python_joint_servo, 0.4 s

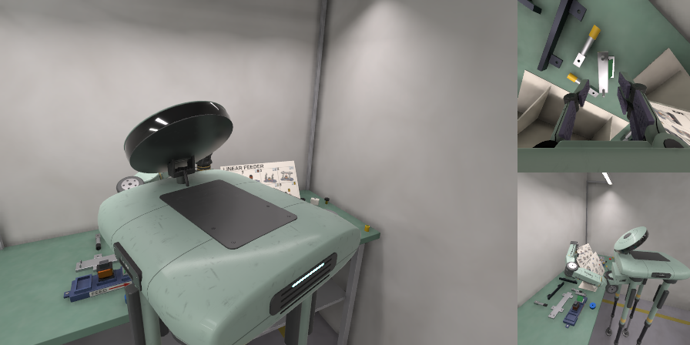R joints -5 110 77 86 -110 -104 77, 621 -350 1007, 1 0 -100, 30 -95 0, 48. Torso joints 605. Base. Camera -436 304 1580, 68 -65 -33, -68 -73 3
arm.servo_j([-0.083, 1.923, 1.341, 1.501, -1.912, -1.811, 1.338])
arm.gripper.move(0.048)
torso.move(0.605)
base.move(0.000, 0.000, 0.000)

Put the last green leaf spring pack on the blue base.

arm.servo_j([-0.088, 1.915, 1.339, 1.503, -1.911, -1.806, 1.340])
arm.gripper.move(0.044)
